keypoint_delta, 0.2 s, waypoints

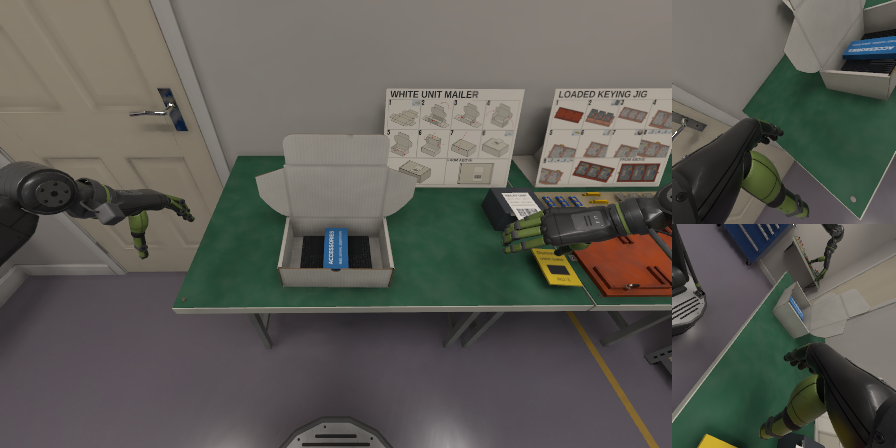R 429 465 358, -4 95 32, -100 -6 7, 96, tips 15 -9 124, 21 103 125, 4 103 125, -13 104 122, -27 99 105. L -365 440 381, -1 100 -2, -42 -2 -91, 96, tips 15 12 123, 21 -106 124, 4 -106 125, -13 -107 121, -28 -103 103. Base. Head 0 47. Camera 585, 0 73 68, 100 0 0

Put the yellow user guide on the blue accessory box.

R595512482512487525511497524t500500501i500499501m500501500r500500500l499503498 L499500501501501499501501499t500500500i500500500m500500500r500500500l500499499 B500500500
